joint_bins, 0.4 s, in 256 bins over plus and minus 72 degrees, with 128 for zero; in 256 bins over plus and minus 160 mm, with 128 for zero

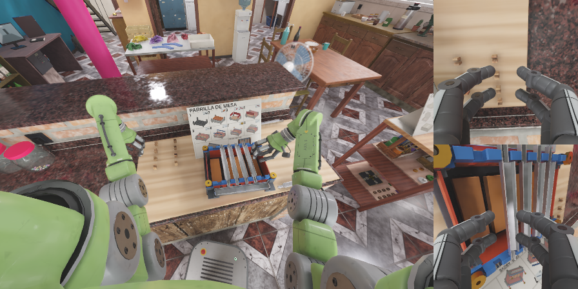R joints 7 6 73 27 148 160 14, 527 -111 1099, -18 58 -80, -17 78 60, 28, tips 19 -22 147, 18 22 146, -18 22 146, -18 -22 147. L joints 37 -5 88 34 70 -159 -40, 440 464 1114, 0 0 -100, -29 96 0, 29, tips 19 22 147, 18 -22 147, -18 -22 147, -18 23 146. Torso joints 828. Base. Camera 109 14 1669, 62 11 -78, 17 -99 0

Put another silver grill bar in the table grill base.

135 123 135 127 111 126 151 57 128 128 128 128 128 128 128 128 128 128 128 128 128 128 125 131 129 127 129 57 128 128 128 128 128 128 128 128 128 128 128 128 132 128 128 128
